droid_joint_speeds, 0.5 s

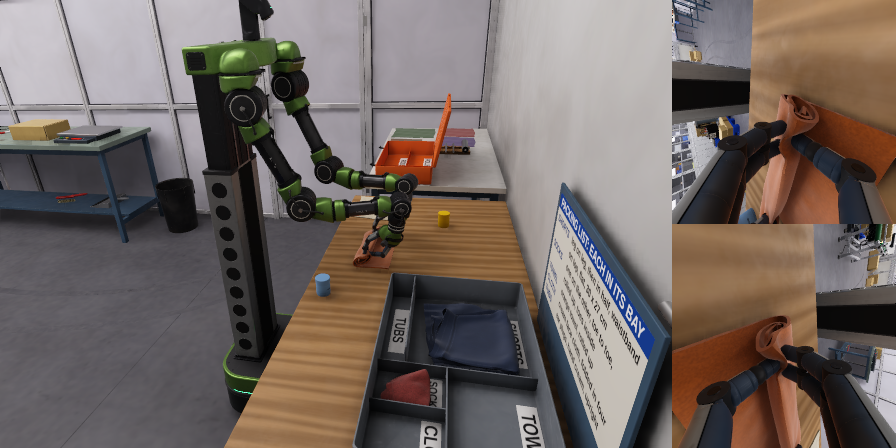R joints -13 17 76 4 -101 -161, 444 -96 53, -74 9 -66, -66 6 75, 0, tips 0 -13 143, 12 4 147, -12 3 147. L joints -14 19 73 3 -100 -161, 451 89 53, -74 -8 -66, 66 5 -75, 4, tips 0 16 143, 12 -5 148, -12 -5 147. Torso joints 678. Base. Camera 684 -1526 849, -22 88 -42, 97 22 -5

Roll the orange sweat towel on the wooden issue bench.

[0.02, 0.18, -0.35, 0.02, 0.08, -0.03, 1.00, 0.000, 0.000, 0.000, 0.000, 0.000, 0.000, 0.000, 0.000, 0.000, 0.02, 0.18, -0.36, 0.02, 0.09, -0.03, 1.00, 0.000, 0.000, 0.000, 0.000, 0.000, 0.000, 0.000, 0.000, 0.000, 0.000, 0.000, 0.000, 0.000]
